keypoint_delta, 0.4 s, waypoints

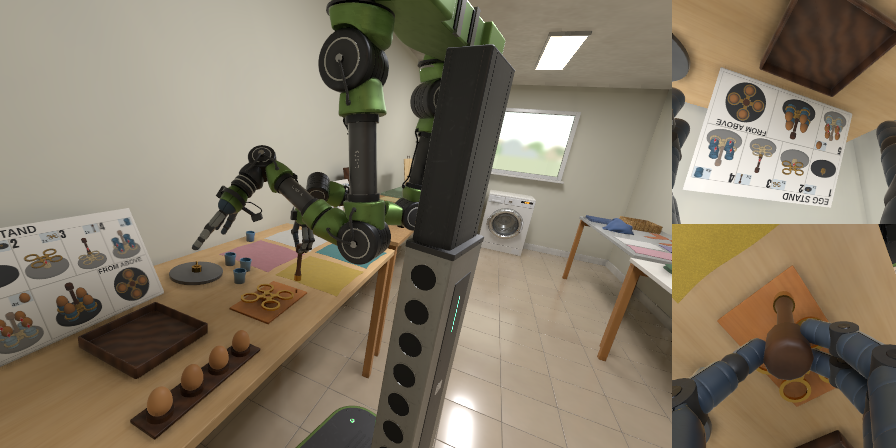R -83 380 1051, 0 100 0, 59 0 -81, 21, tips 0 -19 145, 12 19 146, -12 20 147. L -300 282 799, -50 87 2, -4 0 -100, 126, tips 0 75 145, 12 -74 147, -12 -74 147. Base. Camera 1381, 3 26 97, 99 -11 0

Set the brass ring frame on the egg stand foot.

R516475556511499487491499510t500522490i500481493m500480493 L501500501499500499500501499
